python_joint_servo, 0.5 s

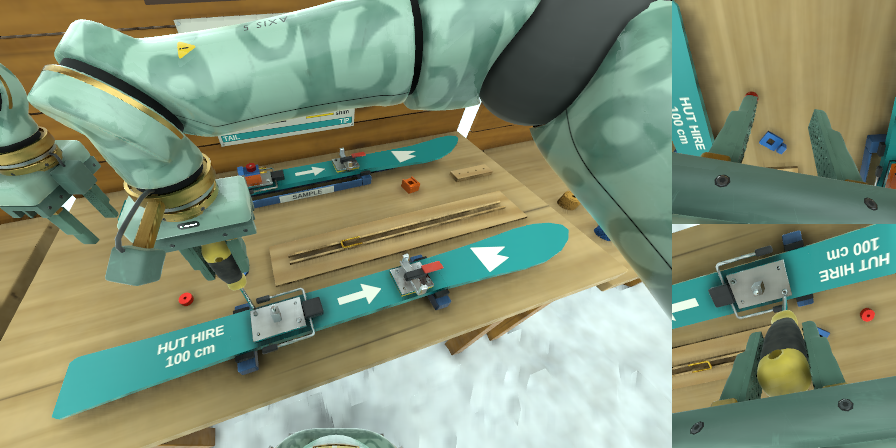R joints 119 -13 -94 87 -99 99 -128, 332 145 221, -1 -1 -100, -28 96 0, 33. L joints 85 73 -66 111 137 -130 -6, 428 391 195, 0 1 -100, 100 2 0, 46. Torso joints 315. Base. Head 0 49. Camera 153 0 508, 66 0 -75, 0 -100 0
right.servo_j([2.078, -0.232, -1.647, 1.525, -1.725, 1.728, -2.235])
right.gripper.move(0.033)
left.servo_j([1.489, 1.278, -1.147, 1.929, 2.394, -2.263, -0.100])
left.gripper.move(0.046)
torso.move(0.315)
base.move(0.000, 0.000, 0.000)
head.move(0.001, 0.850)

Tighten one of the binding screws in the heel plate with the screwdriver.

right.servo_j([2.078, -0.229, -1.642, 1.547, -1.727, 1.725, -2.214])
right.gripper.move(0.000)
